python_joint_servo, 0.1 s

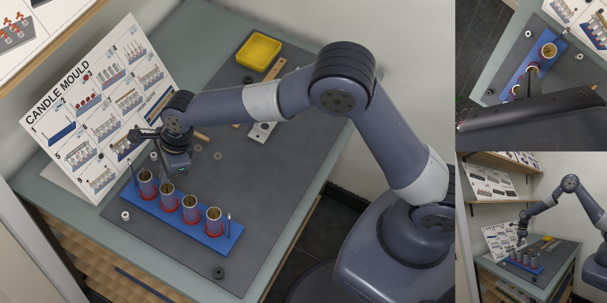R joints -22 47 71 12 51 136, 581 251 161, 13 22 -97, 86 -51 0, 2. Torso joints 588. Base. Camera 102 642 1166, 34 -44 -83, -79 -62 1
arm.servo_j([-0.387, 0.827, 1.234, 0.205, 0.884, 2.373])
arm.gripper.move(0.002)
torso.move(0.588)
base.move(0.000, 0.000, 0.000)

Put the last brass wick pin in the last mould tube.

arm.servo_j([-0.387, 0.850, 1.248, 0.210, 0.845, 2.364])
arm.gripper.move(0.000)
